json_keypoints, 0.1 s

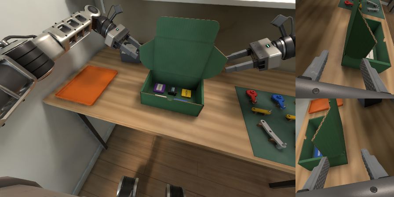R 543 -220 150, 10 84 -53, 99 -12 0, 62. L 586 132 150, -10 -85 -53, -99 12 0, 62. Base. Head 9 49. Camera 117 12 391, 65 11 -75, 16 -99 0
{"right": {"points": [530.1, -321.4, 213.7, 501.8, -215.4, 150.1, 583.3, -225.3, 150.2]}, "left": {"points": [597.8, 233.4, 212.9, 545.0, 136.8, 149.9, 626.6, 127.2, 149.8]}, "base": [0.0, 0.0, 0.000], "head": [0.160, 0.848]}

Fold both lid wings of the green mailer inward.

{"right": {"points": [531.2, -322.7, 213.7, 502.9, -216.7, 150.1, 584.4, -226.6, 150.3]}, "left": {"points": [597.8, 233.2, 213.0, 545.0, 136.6, 150.1, 626.6, 127.0, 149.9]}, "base": [0.0, 0.1, 0.000], "head": [0.157, 0.847]}
